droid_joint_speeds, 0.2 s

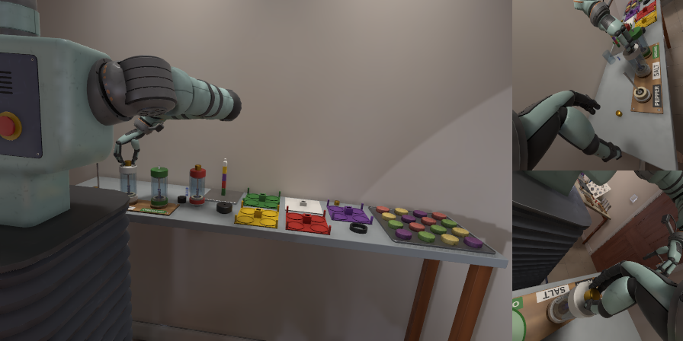R joints 80 40 -76 98 134 -72 -38, 379 1 1004, 0 -1 -100, -53 85 -1, 15, tips 12 25 104, 20 53 106, 5 53 105. L joints 82 101 -91 137 88 -38 30, 369 259 1046, 0 0 -100, -76 64 0, 68, tips 13 1 104, 20 -80 106, 5 -80 105. Torso joints 317. Base. Camera -522 -515 1244, 97 9 -24, 11 -99 8

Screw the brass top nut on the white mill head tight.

[0.18, 0.44, -0.38, 0.82, -1.63, 1.41, 2.14, 0.99, 0.003, 0.008, -0.002, 0.000, -0.010, -0.003, 0.000, -0.007, -0.004, -0.01, 0.00, 0.00, -0.02, 0.02, 0.01, -0.04, 0.15, 0.000, 0.000, 0.000, 0.000, 0.000, 0.000, 0.000, 0.000, 0.000, 0.000, 0.000, 0.000, 0.00]
